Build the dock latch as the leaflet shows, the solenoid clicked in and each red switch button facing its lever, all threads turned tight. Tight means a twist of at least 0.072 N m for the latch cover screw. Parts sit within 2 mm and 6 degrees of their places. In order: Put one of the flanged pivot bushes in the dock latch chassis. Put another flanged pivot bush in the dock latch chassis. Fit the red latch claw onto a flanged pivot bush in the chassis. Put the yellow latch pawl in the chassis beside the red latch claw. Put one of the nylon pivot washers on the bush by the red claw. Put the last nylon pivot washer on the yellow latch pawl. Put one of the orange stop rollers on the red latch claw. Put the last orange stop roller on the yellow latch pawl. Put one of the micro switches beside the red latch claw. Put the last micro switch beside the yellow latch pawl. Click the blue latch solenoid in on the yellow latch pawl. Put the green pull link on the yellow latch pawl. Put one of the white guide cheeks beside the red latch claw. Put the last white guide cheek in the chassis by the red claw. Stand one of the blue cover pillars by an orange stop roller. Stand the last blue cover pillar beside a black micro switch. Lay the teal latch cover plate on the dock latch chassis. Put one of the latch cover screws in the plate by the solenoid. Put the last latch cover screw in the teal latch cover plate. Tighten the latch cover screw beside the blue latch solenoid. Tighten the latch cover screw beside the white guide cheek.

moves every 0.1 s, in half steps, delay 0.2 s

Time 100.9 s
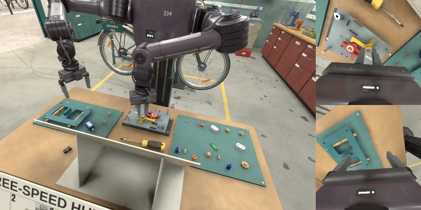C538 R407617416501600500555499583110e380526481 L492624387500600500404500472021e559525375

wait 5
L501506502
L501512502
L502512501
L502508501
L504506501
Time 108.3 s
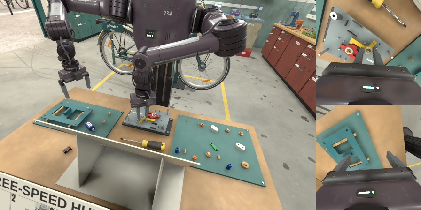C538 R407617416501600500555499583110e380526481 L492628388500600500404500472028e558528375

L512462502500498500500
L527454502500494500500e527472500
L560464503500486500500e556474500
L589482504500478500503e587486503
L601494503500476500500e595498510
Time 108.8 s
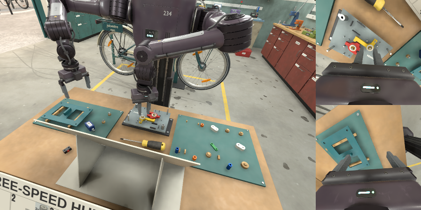C538 R407617416501600500555499583110e380525481 L495621388500600500405500470028e562524375

L605498504500476500500e597498518
L603500504500474500500
L603500506500474500500
L603500506500476500500
L603498504500476500500
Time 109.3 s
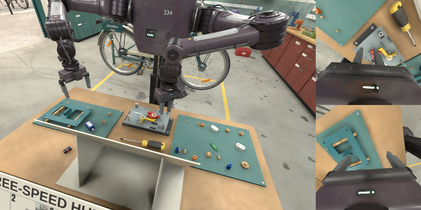C538 R408617416501600500555499583110e380525480 L521618388500600500414500449031e589522380

L605500504501474498500
L603500504501474498500
L601500503500476500500
L597506504498478499500
L578522504499482498500
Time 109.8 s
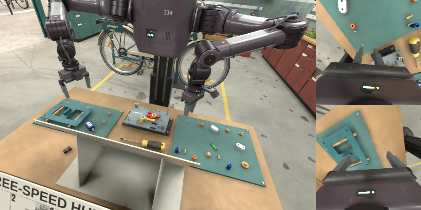C538 R408617416501600500555499583110e380525480 L550618389500600500429500430031e618524398

L551536503501488498500
L525538499500492500500
L508536500
L499524502500500500500
L499514502
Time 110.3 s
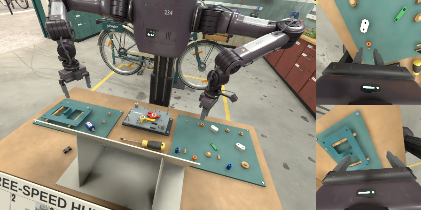C538 R408617416500600500555499583110e380525480 L567625390500600500440500420031e631528415

hold
hold
hold
L499500502
L499502502
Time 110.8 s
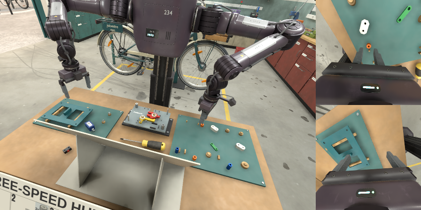C538 R408617417500600500555499583110e380525480 L567629390500600500440500420031e630529414

L501510502
L503520503
L502526501
L502526501
L501520502
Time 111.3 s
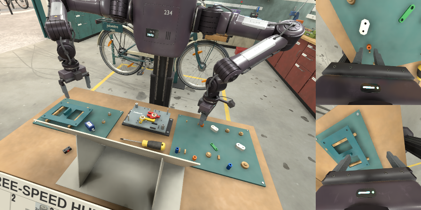C538 R408617416500600500555499583110e380525480 L568632390500600500440500420031e630530413

L501514502
hold
hold
L499498502500500500479
hold
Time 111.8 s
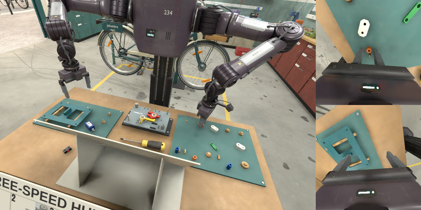C538 R408617416500600500555499583110e380525480 L568637390500600500440500420031e629531412

hold
hold
hold
L501500502
hold
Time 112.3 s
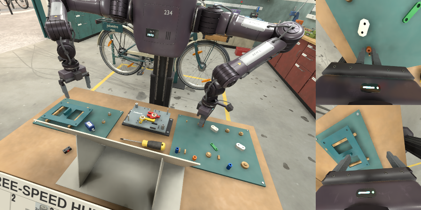C538 R408617416500600500555499583110e380525480 L567636390500600500440500420014e629531411

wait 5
L499502502
hold
hold
hold
L501490502
L501476502
L500454500
L499434502500502500500
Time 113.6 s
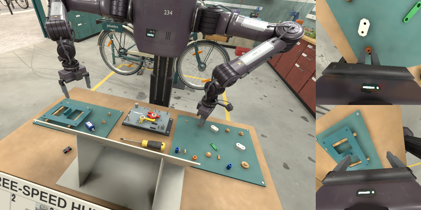C538 R408617416500600500555499583110e380525480 L567636390500600500440500420014e629531412

L488426505500512500500
L474430505500524500500
L452456507501544498500
L433484509501562498500e448482422
L424496511500570500500e439484419
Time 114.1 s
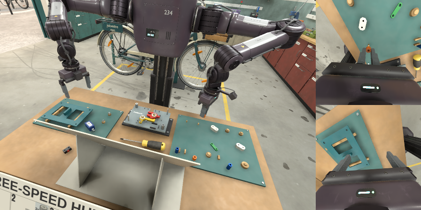C538 R408617417500600500555500583110e380525480 L564619390499600500433499426014e630528414

L424498511500570500500e433488424
L423500513499572502500e425492430
L423500513499572502500e421490435
L425498513500570500500
L424498511502570501500
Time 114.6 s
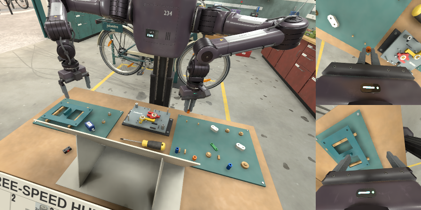C538 R407617416500600500555499583110e380525480 L544617392500600500402500482014e613524393

L426500511501570502500
L426500511499568502500e412480465
L434508510499562502500e412470474
L447516509500552500500
L471526506500530500500
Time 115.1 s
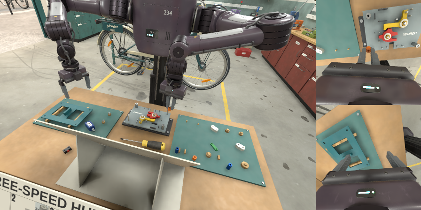C538 R407617416500600500555499583110e380525480 L523617395500600500412500548014e589521380

L491534502499512502500
L502528501
L504518501
hold
hold
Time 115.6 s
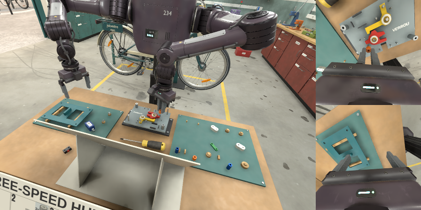C538 R407617416501600500555499583110e380525480 L515624396500600500428500570014e578522377

hold
hold
hold
hold
hold
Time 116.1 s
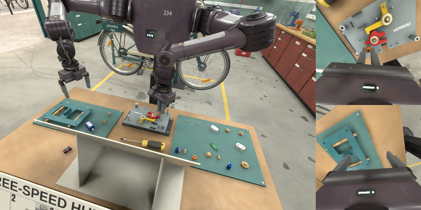C538 R407617417501600500555499583110e380525481 L514625396500600500428500569014e577523377

L504498501
hold
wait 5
L502506501
L502510501
L502510501
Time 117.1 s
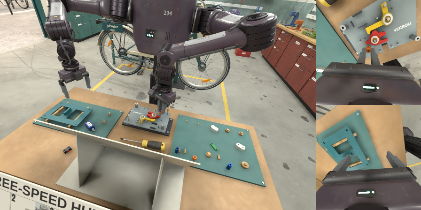C538 R407617416501600500555499583110e380525480 L515625396500600500428500569014e578523377

L502508501
hold
hold
hold
L503504503
L503510503
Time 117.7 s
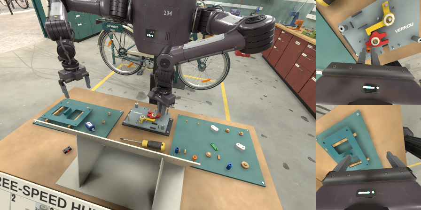C538 R407617416501600500555499583110e380525480 L515627396500600500428500569014e577524376

L502510501
L502508501500500500510
L501504502500500500506
hold
hold
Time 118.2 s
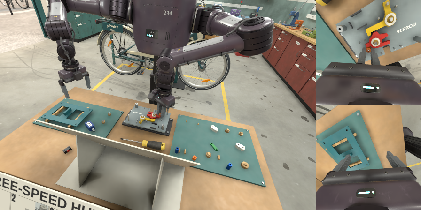C538 R407617416501600500555499583110e380525480 L515629396500600500428500569014e577525376

hold
hold
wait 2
L504488501
L504474499
L506458493500498500500
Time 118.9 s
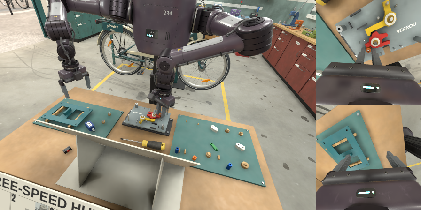C538 R407617416501600500555499583110e380525480 L515630396500600500428500569020e577526376

L513448485500492500510
L529458459500480500500e544472513
L546478430500470500500e559480518
L557492415500464500500e563492521
L560498411500462500500e554498520
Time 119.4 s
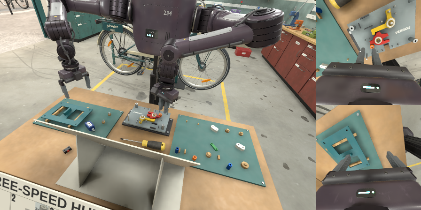C538 R407617417501600500555499583110e380525480 L518619391500600500423500564020e583519378

L558500411500462500500
L557500413500462500500
L557498415498462499500
L557498415498462499500
L557500415500464500500
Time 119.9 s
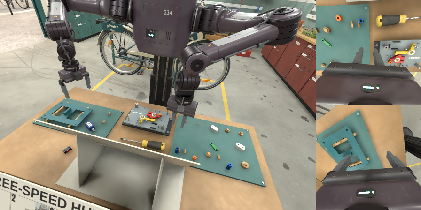C538 R408617416501600500555499583110e380525480 L533619366499600501405499532030e598519384

L554506418500466500500
L543520433498472499500
L530532455498480499500
L515538477500488500500
L506536495
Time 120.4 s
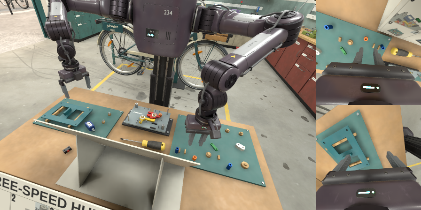C538 R408617416500600500555499583110e380525480 L548621344499600500400499500030e601521385

L501526502e488504492
Re499500496 L501514504498502499500e487502494
L499506502
L501502502
hold
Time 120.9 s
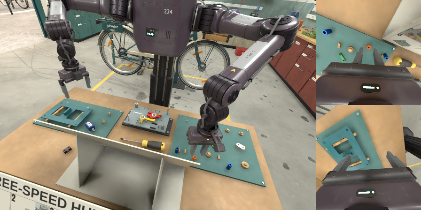C538 R408617416500600500555500583110e380525480 L549629340500600500400500495030e599524384

hold
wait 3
L499498502
hold
hold
hold
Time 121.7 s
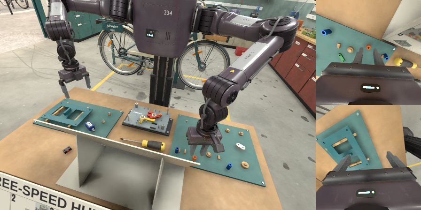C538 R408617416500600500555499583110e380525481 L549629340500600500400500495030e599524384

L501510504
L499520504
L499524502
L500522500
L501516502
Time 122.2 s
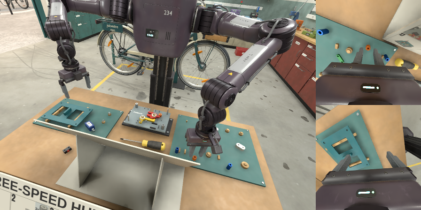C538 R408617416500600500555499583110e380525481 L549632341500600500400500495030e598526383

L501510502
L501504502
hold
hold
L502500501500500500480
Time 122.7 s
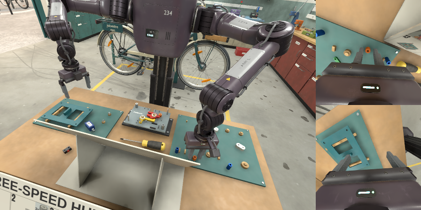C538 R408617416500600500555499583110e380525481 L549636341500600500400500495030e597528383

hold
hold
L501498502
hold
hold
hold
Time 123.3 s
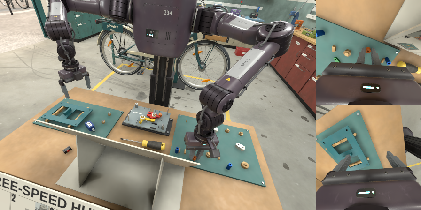C538 R408617416501600500555499583110e380525481 L549636341500600500400500495015e597528383

hold
L502488501
L501474502
L501456502
L501440504
L493428508500498500500
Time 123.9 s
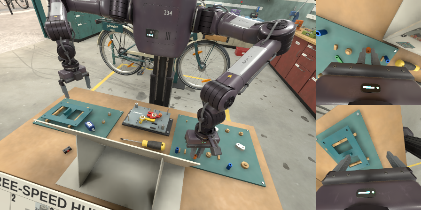C538 R408617416500600500555499583110e380525481 L549632341500600500400500495015e598527383

L482430518500494500500
L458452537500490500500e489478497
L435478556502486499500e473492486
L424494565501484498500e464502481
L419500568500482500500e460504480
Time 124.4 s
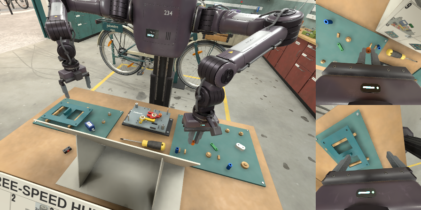C538 R408617417500600500555499583110e380525481 L542616347500600500401500489015e600519385

L419500568499482502500e454508480
L422498566499482502500e446506480
L422498566502482501500e433490480
L422498566502482501500e424488482
L424500567500482500500e427500485
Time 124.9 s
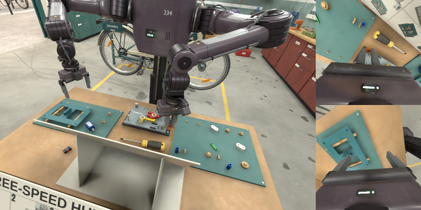C538 R407617416500600500555499583110e380525481 L519616365500600500404500472015e588520379

L426500566499482502500e424496490
L437510556500484500500e427494493
L451518544500488500500e441506495
L474528524e463516497
L493532508
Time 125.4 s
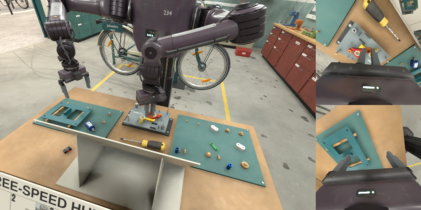C538 R407617417501600500555499583110e380525481 L499618381501600500409500458015e567518376

L503526503
L504516501
hold
L502500501500498500500
hold
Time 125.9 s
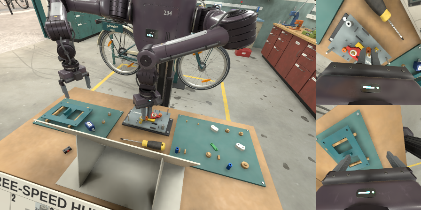C538 R408617416500600500555499583110e380525480 L497624383500600500410500456015e562522375

hold
hold
hold
hold
L504498501
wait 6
L501504502
L501510502
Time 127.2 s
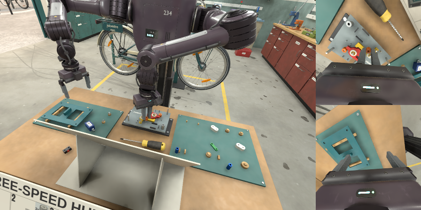C538 R407617416501600500555499583110e380525480 L497624383500600500410500455015e562522375

L501512502
L502508501
hold
hold
hold
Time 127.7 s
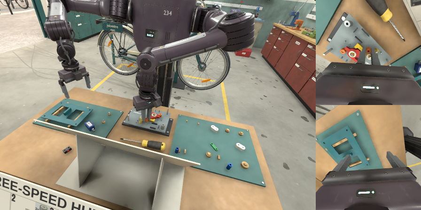C538 R407617416501600500555499583110e380525480 L497627383500600500410500456015e562524375

L504502501
L504506501
L504508501
L504506501500500500510
L502502501500500500506
hold
